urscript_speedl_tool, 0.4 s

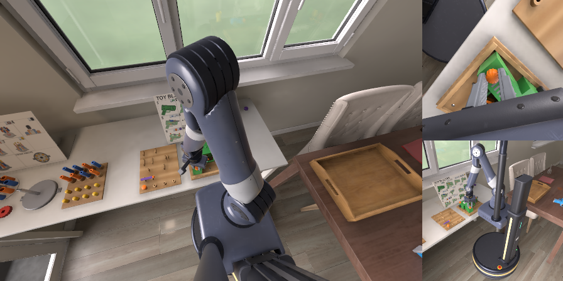R -73 693 270, 0 100 0, -96 0 29, 21. Base. Head -13 58. Camera 1519, 0 85 53, 100 0 0

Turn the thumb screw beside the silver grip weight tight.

speedl(in_tool([0.001, -0.002, 0.001, -0.01, -0.01, 2.12]), a=5)
rq_move(227)
set_base([0.000, 0.000, 0.000])
set_head([0.00, 0.00])
